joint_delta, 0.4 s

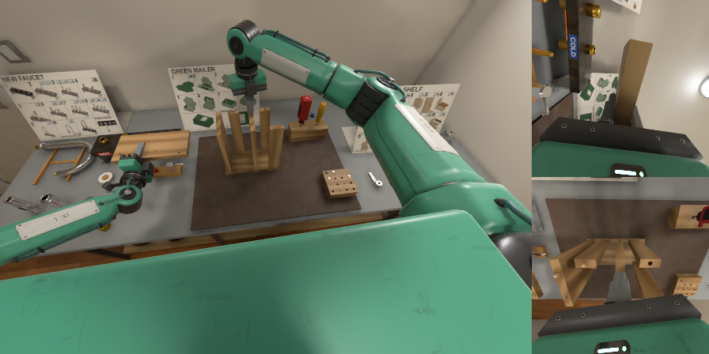R joints 80 14 -73 73 78 -103 -133, 672 -35 289, -4 -1 -100, 17 -99 0, 0. L joints 45 69 -84 115 -50 -55 30, 615 369 209, 100 -1 -1, 1 -1 100, 18. Torso joints 790. Base. Head -9 58. Camera 122 -8 706, 52 -8 -85, -15 -99 0

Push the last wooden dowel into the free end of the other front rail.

R536557476545543509500520 L499502501505499497501482 B500500500
